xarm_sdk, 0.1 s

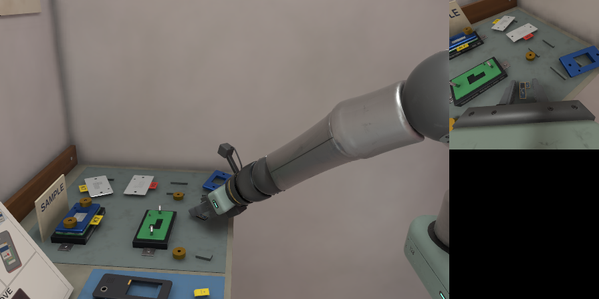R 592 -108 883, 65 -43 -63, -55 -83 0, 34. Base. Camera 523 627 1337, 2 -92 -38, -100 -4 4
arm.set_servo_cartesian([592.0, -107.6, 882.9, -179.6, -51.0, -33.8])
arm.set_gripper_position(262)
base.move(0.0, 0.0, 0.0)

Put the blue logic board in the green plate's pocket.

arm.set_servo_cartesian([593.8, -108.4, 879.3, -179.6, -51.0, -33.7])
